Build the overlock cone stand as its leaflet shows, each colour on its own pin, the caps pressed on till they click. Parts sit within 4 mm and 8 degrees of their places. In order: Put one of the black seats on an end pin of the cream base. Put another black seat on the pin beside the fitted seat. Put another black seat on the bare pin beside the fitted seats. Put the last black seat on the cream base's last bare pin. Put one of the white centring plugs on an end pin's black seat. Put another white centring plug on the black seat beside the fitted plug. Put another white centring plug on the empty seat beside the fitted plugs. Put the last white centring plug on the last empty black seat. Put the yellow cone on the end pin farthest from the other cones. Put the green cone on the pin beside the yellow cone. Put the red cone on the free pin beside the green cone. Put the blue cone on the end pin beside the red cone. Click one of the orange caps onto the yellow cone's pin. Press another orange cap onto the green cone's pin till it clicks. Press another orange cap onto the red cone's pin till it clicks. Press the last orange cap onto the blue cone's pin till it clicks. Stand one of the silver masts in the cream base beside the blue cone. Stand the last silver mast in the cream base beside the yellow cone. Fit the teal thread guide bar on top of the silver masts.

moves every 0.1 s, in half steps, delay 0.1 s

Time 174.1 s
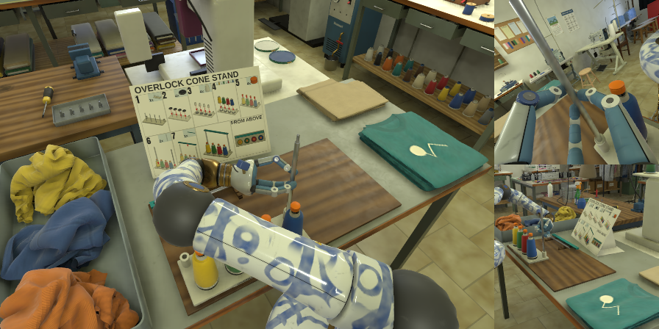C544 R528637378599502486490583445022t500476647i507505646m477509647e478590320

R500514500
hold
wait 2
Rt500501500i495497497m502501500
Rt500501500i499500500m500501500
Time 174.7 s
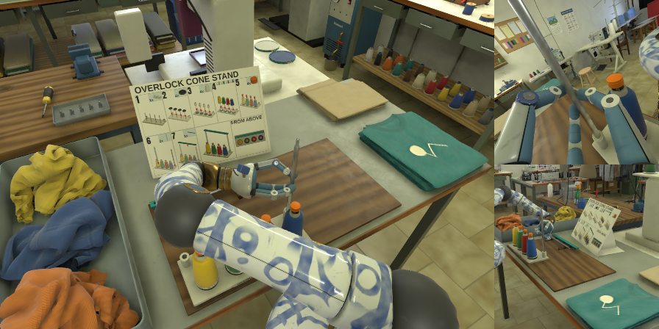C544 R528640378599502486490583445023t500475647i508504646m477508647e478592321

Rt500499500i501500500m499501500
Rt500498500i501501500m498502500
Rt500497500i501501500m498502500
Rt500497500i502501500m497502500
Rt500493500i511507500m494506500
Rt500488499i520512500m491508499
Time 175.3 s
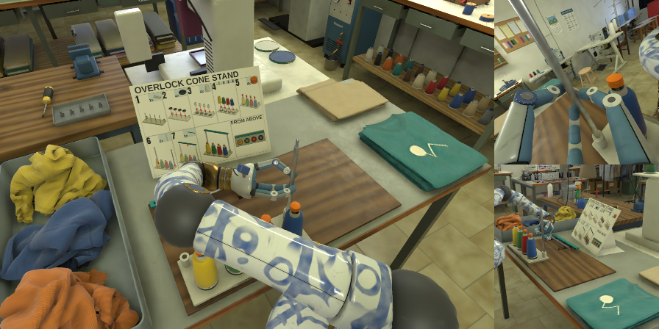C544 R528640378599503486490583445028t500472647i510506646m475510647e478592321

Rt500489499i520512500m492508499
Rt500494499m496505499
Rt500501500i507504500
Rt500502500
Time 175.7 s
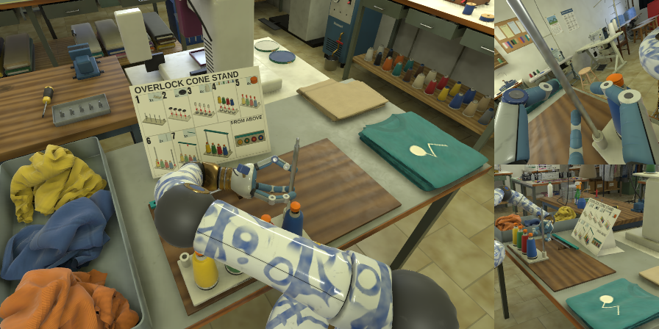C544 R528640378599503486490583445059t500460646i530517646m466518646e478592321

Rm501500500
R498500502
R485502507500498502500
R463502511500498506500
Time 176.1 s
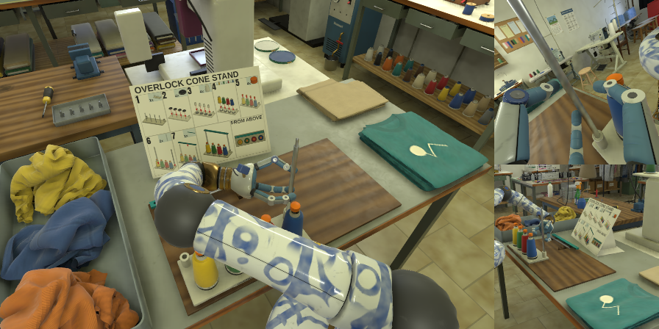C544 R528640379599503486490583445059t500462646i532519646m467519646e478592321

R449504512501494516500
R451508514504490526500e499480490
R459512513505488532500
R459512515503488534500
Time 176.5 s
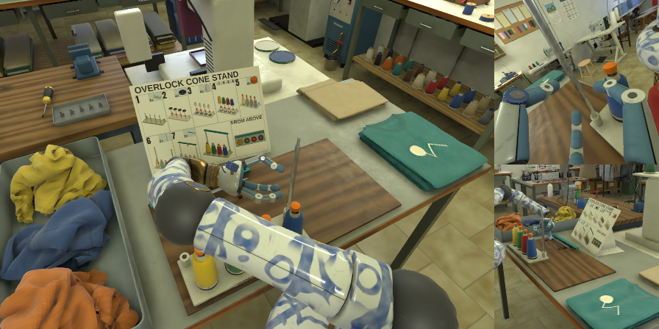C544 R519641381599514491483582445059t500462646i532519646m467519646e478591321

R459512515503488536500
R461512515503488536500
R461512515501488536500
R459514515501486536500
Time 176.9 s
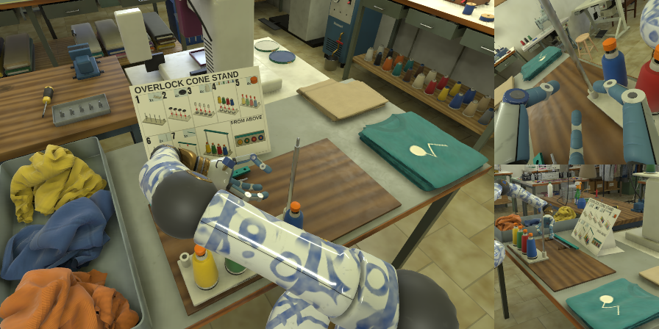C544 R510645385592538500468577445059t500462646i532519646m467519646e480582319

R461514515501486536500
R461512515499488536500
R461512515497488536500
R459514515497486536500e516464499
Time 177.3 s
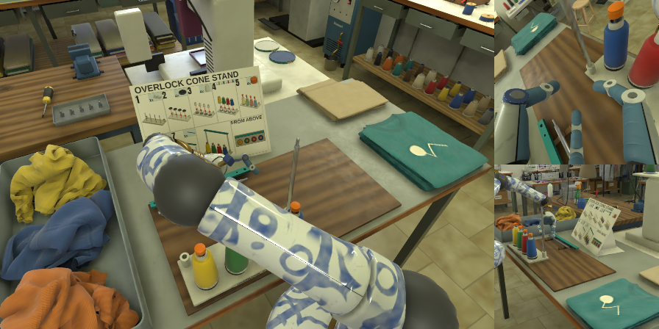C544 R501648388579561508455567441059t500462646i532519646m467519646e483573318

R459512515497486536500
R461512515497488534500
R463514517495488535500
R461514517495488537500
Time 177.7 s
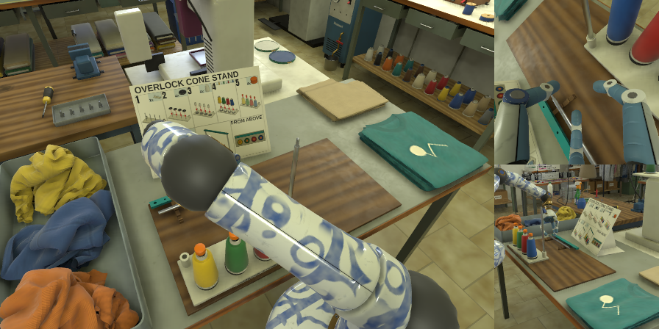C544 R492652391560579512446552434059t500462646i532519646m467519646e487566319

R461514517495486537500
R461514515493486537500
R461514517491488535500
R463514517491488535500
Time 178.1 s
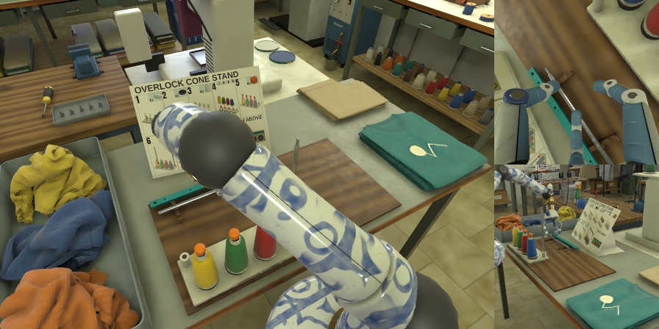C544 R482656395537592513441534426059t500462646i532519646m467519646e493560323

R463514517491488535500
R463514517491488535500
R465514517491488533500
R471512514490490527500
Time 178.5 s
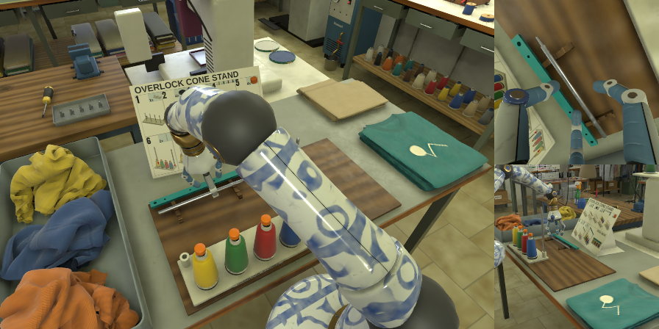C544 R473659398512599508442514419059t500462646i532519646m467519646e500558331

R481506510494494519500e516504521
hold
R498502500500498504500
hold
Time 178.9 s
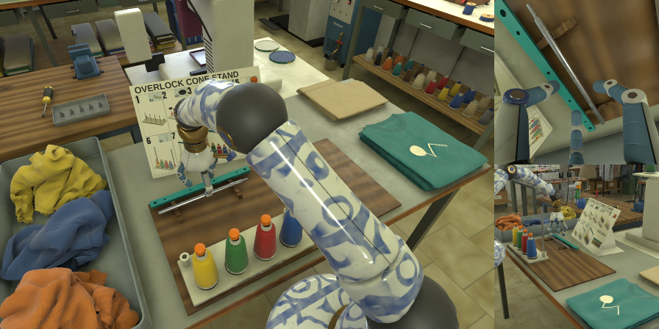C544 R468661400499600504445503416059t500462646i532519646m467519646e503558336

hold
Rt500494500i505503500m495503500
Rt500489500i510506500m490506500
Rt500484500i514508500m486508500
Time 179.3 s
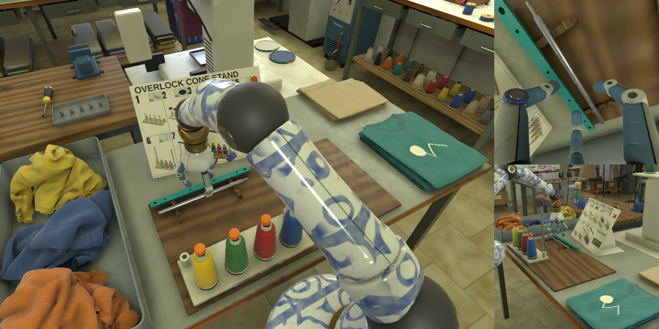C544 R468661400498600504446502416061t500461646i533519646m467519646e503558336

Rt500483500i516509500m484509500
Rt500482500i517509500m484510500
Rt500482500i517510500m484510500
Rt500482500i516509500m484510500
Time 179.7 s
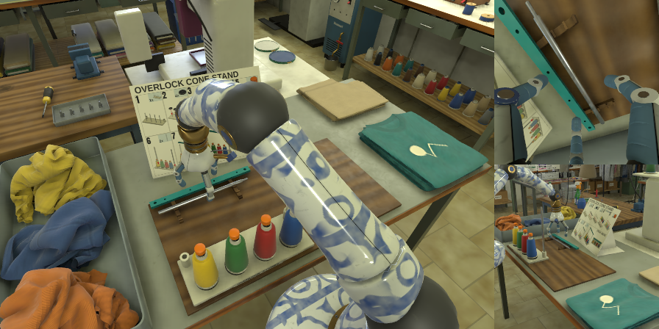C544 R468661400498600504446502416102t500441647i551529647m449529647e503558336

Rt500485501i515509500m485509500
Rt500492501
Rt500494500
Rt500497499
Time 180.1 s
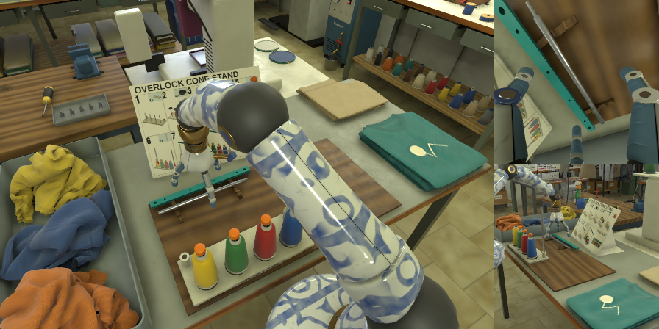C544 R468661400498600504446502416142t500420647i570540647m430541647e503558336

Rt500499499
Rt500509500i495497500m505497500
Rt500512500i490494500m510494500
Rt500511500m509494500
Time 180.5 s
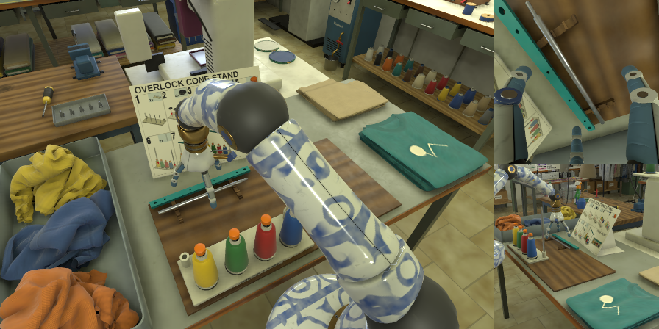C544 R468661400498600504446502416142t500420647i570540647m430541647e503558336

Rt500508499i491495499m509495499
Rt500506499i491495499m509495499
Rt500505500i491495500m509495500
Rt500505500i490494500m510494500
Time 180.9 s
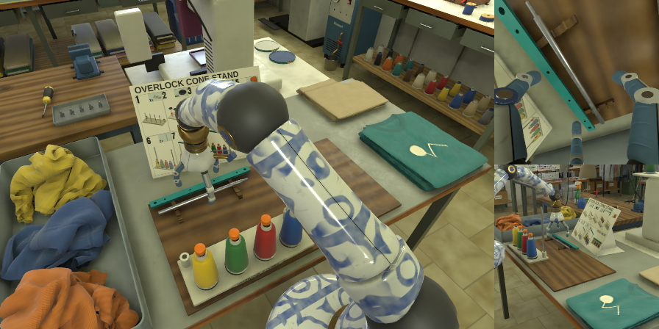C544 R468661400498600504446502416116t500434646i557533647m443533647e503558336

Rt500506500i489494500m511494500
Rt500507500i490494500m510494500
Rt500508500i490494500m510494500
Rt500508500i490494500m510494500
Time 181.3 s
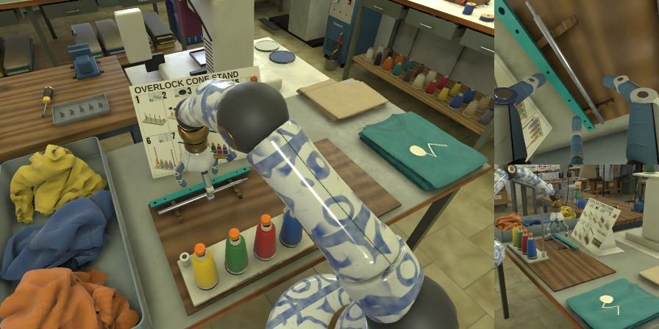C544 R468661400498600504446502416092t500441646i545526647m455526647e503558336

Rt500509500i490494500m510494500
Rt500509500i489494500m510494500
Rt500510500i489494500m510494500
Rt500512500i489494500m511494500
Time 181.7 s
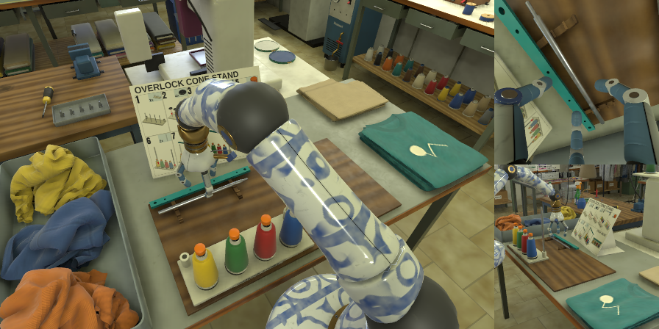C544 R468661400498600504446502416068t500452647i533519647m467519647e503558336

Rt500512500i490494500m510494500
Rt500512500i495497500m505497500
Rt500512500i496498500m504498500
Rt500506500
